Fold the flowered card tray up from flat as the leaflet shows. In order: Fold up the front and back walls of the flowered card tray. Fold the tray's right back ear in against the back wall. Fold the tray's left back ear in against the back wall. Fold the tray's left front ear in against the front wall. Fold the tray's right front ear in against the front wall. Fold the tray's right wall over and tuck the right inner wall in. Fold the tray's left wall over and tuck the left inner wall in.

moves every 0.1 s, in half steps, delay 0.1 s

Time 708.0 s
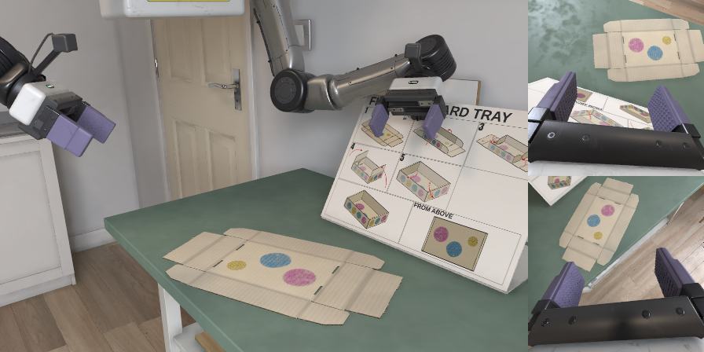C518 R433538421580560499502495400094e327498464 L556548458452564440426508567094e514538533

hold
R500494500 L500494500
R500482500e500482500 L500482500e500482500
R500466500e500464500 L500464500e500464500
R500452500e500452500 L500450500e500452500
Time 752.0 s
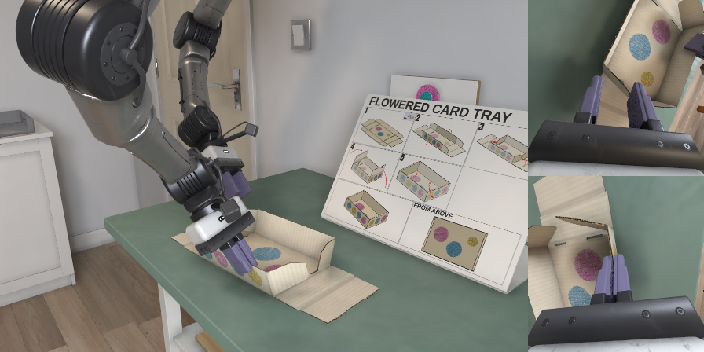C518 R486596423551583479429526434001e452502373 L479584481548573451456472415035e450503570

L467498510497468523484
L466500509497468523500
L466502509499468522488
L466504509497466523500
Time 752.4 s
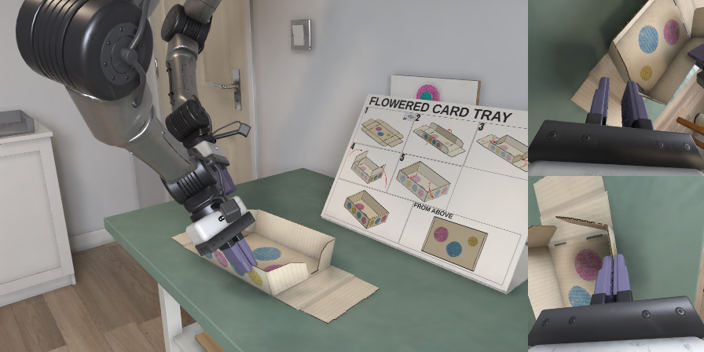C518 R486596423551583479429526434001e452502373 L472584483545580460482465408015e444499568

L464504510497466523489
L466506509497468523500
L466506509497468523500
L466506509497468523500
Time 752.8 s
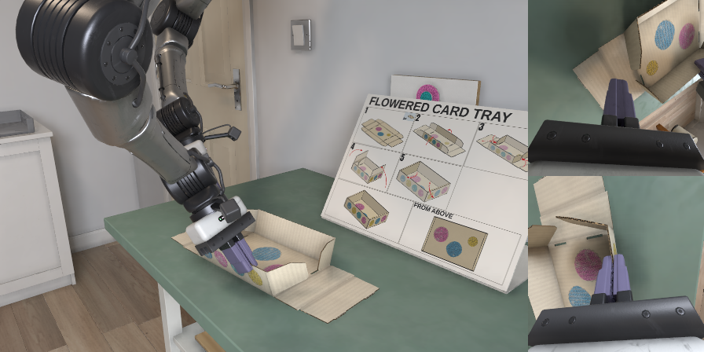C518 R486596423551583479429526434001e452502373 L465585485540586469510462408000e438495564

L464506510499468524500
L466508509500468523500
L466512509499468522500
L467514507497468523500
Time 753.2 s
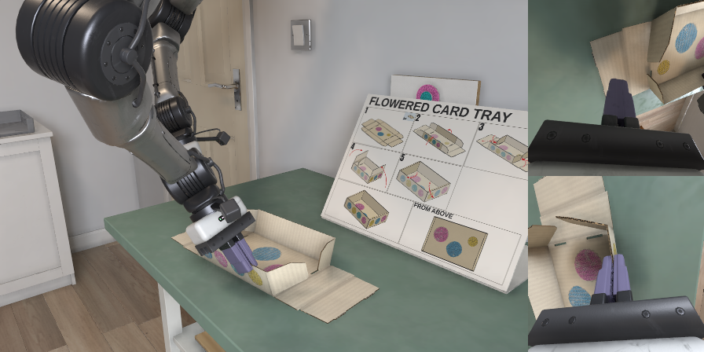C518 R486596423551583479429526434001e452502373 L458586487531592476537465414000e434492561

L468518509497468523500
L478524506497468523500
L486528502499470522500
L494520501499480514500
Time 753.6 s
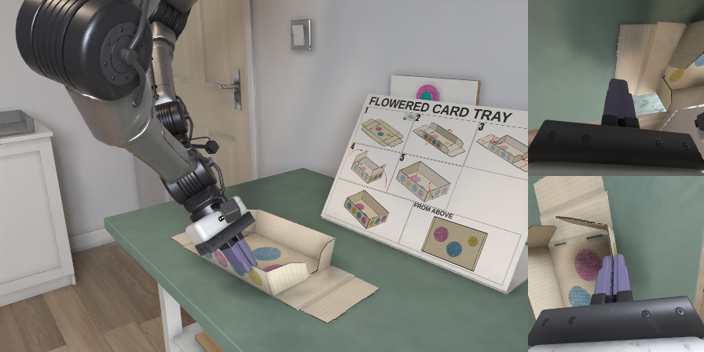C518 R486596423551583479429526434001e452502373 L452591488521596480561472426000e432491557

hold
hold
hold
R501500498502500504500 L503516500
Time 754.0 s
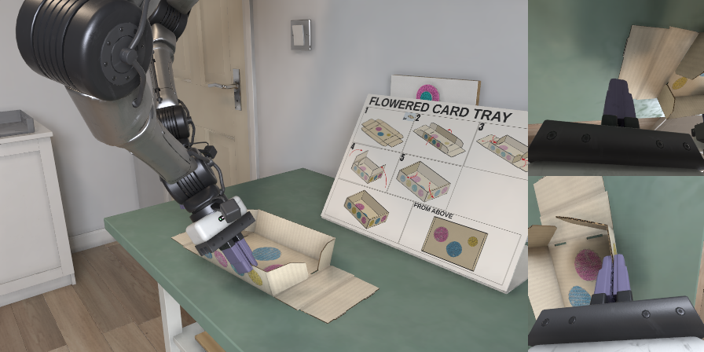C518 R486596422551583479429526434001e452502373 L452592488518597481566474430000e432492555

R501498498505500506500 L503530500500502500500
R502496497508500506500 L503538500
R501496498506500505500 L500534500
R501498498505500504500 L502526497
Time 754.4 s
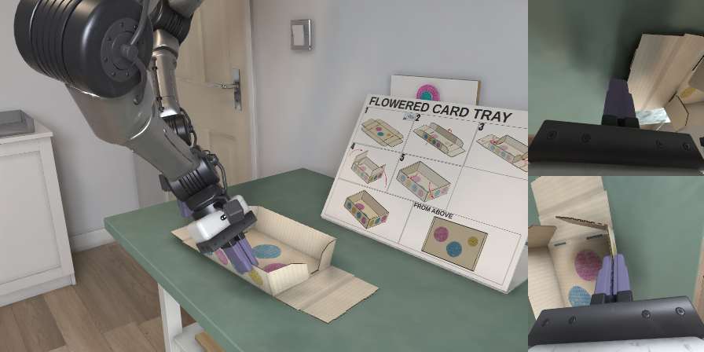C518 R487595422548586482428526435001e452501371 L452598488518597481566474429000e434494553

R503498500504500505500 L504518495
L506510492
R500500500502500501500 L510504490498500499513
R500502500 L514490485490500493500
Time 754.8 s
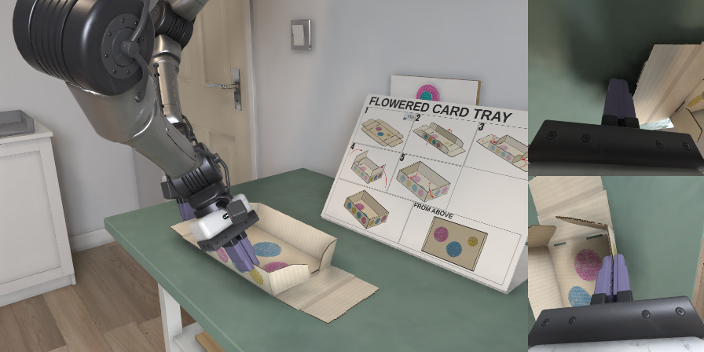C518 R487595422546587483428525436001e453500369 L453602487518597481566474429000e436497551

L517478481482500484526
L517468481475500476500
L523462477471500473526
L523466477471500473500
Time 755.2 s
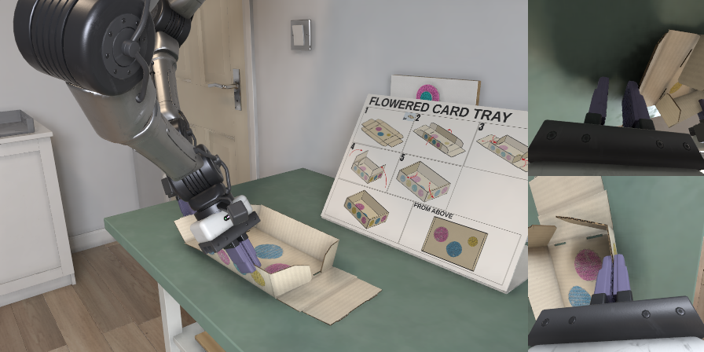C518 R488595421547587482428526436001e453500369 L456597484529590469561457434026e434495552

L521476479472500474500
L522488474471500473500
L526496472471500473500
L526504472471500473500
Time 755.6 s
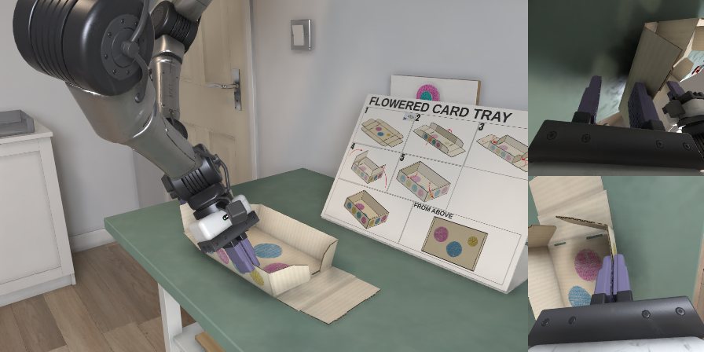C518 R487595422546587482428526436001e453500369 L460593479545575452551434445038e438497557

L527508471471500475500
L527508471474500478500
L525506474479500481500
R498500503500500500500 L519498479487500487500
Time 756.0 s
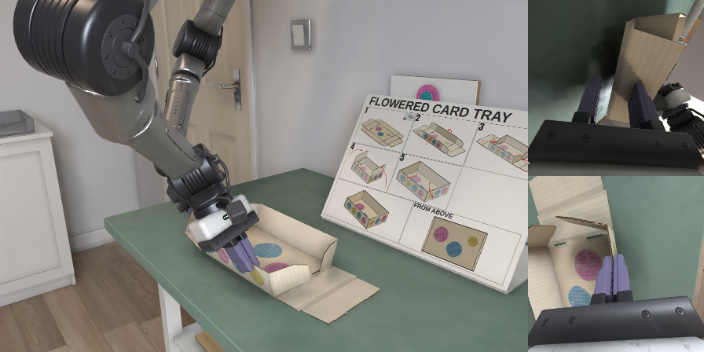C518 R487595422546587483428526436001e453500369 L465594474556558441540419458038e452509558

R498502503498500499500 L513490487494500495497
R498502503497500498500 L510486490497500498500
R498502503497498498500 L509486492498500499495
R498502503492498501500 L510490490500500500500
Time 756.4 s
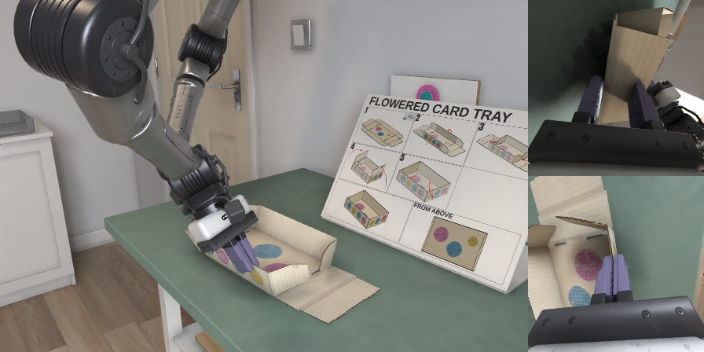C518 R487595422548586481428526436001e452501371 L468592471559550437534414463036e455512557

R500502503487498507500 L513494487503500502500
R502502504483498512500 L515498484506500505500
R502502504483498512500 L520498480511500508500
R502502504485498513500e509514514 L521498479516500515500
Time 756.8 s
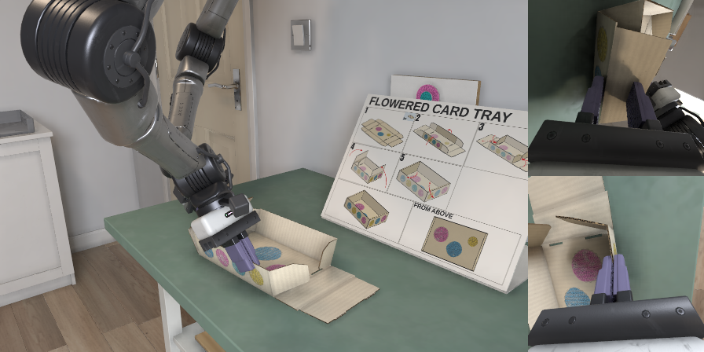C518 R487595423544586473427516433001e452503374 L471591468557554438537416461033e454511556

R502500504487498513504 L519496479521500521500
R500500503493500510500 L516498482525500524500
R500502500498500503490 L513500483526500522500e400428396
L507504490523500520500e415426384
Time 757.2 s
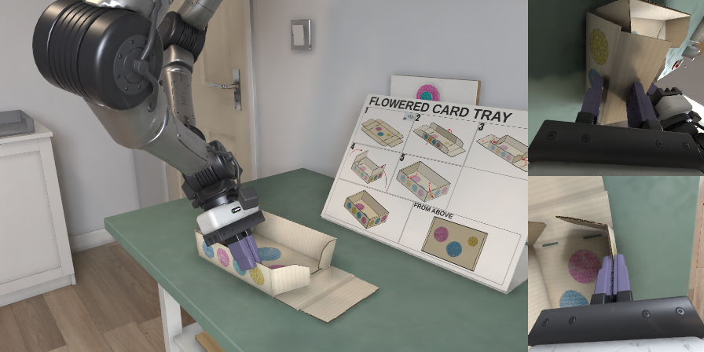C518 R488595424537586466427505432001e453505376 L475590464548570448548429449033e443504549

R498502499500498500504 L500504497518500516500e446442406
L506504502514498511500e483478457
L506504502514500511500
L503504502518500516500
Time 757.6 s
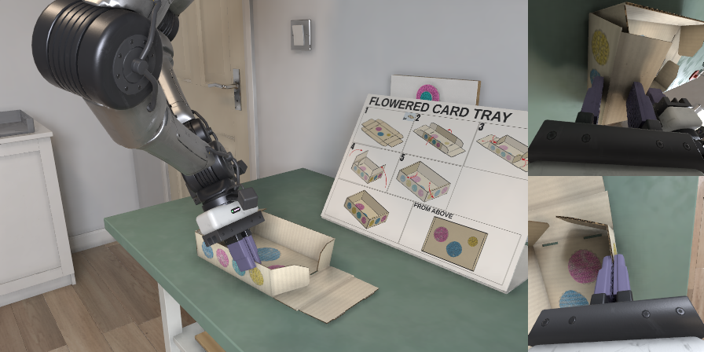C518 R487595423538586466427505432001e453505376 L476591463540581457556441441033e431493531

L500506503524500521500
L496508502526500525497
L494510505526502525500
L491512506525502524500
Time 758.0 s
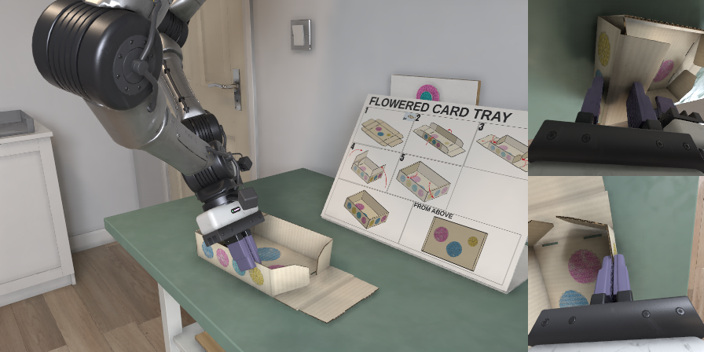C518 R487595423538586466427505432001e453505376 L476592463528591471563460434033e435498535

L492514504523500520500
L496512502516500515497e515514484
Le521520506
Le525524524
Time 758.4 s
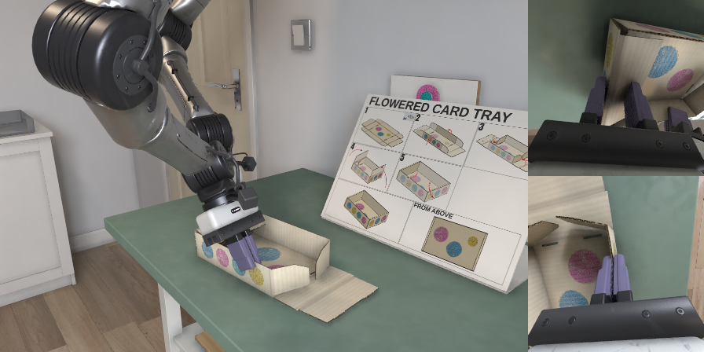C518 R487595423538586467427505432001e453505376 L475593464516597483567477429028e437500531

L498506503505500504496e524524518
L498512503510500510500
L499516502515500514500
L500520500516500515500
